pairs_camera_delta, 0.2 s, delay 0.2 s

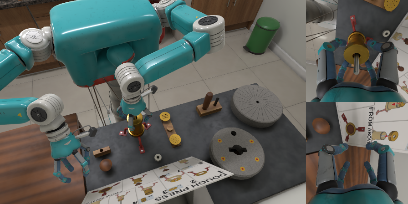R -231 210 591, 26 90 36, -51 44 -74, 58, tips 0 -36 123, 36 0 123, 0 36 123, -36 0 123. L -67 60 717, 0 59 80, 99 13 -9, 67, tips 0 40 123, 40 0 123, 0 -40 123, -40 0 123. Base. Camera 769, 0 -59 -81

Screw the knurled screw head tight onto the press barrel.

R: position x=+0 y=+0 z=+0 grip=-1 thumb thumb_x=+0 thumb_y=+0 thumb_z=+0 index index_x=+0 index_y=+0 index_z=+0 middle middle_x=+0 middle_y=+0 middle_z=+0 ring ring_x=+0 ring_y=+0 ring_z=+0 | L: position x=+1 y=-1 z=+0 rotation rx=+0.1 ry=-6.0 rz=-8.2 grip=-15 thumb thumb_x=+0 thumb_y=-8 thumb_z=+0 index index_x=-8 index_y=+0 index_z=+0 middle middle_x=+0 middle_y=+7 middle_z=+0 ring ring_x=+8 ring_y=+0 ring_z=+0 | base forward=+0 left=+0 turn_left=+0.0
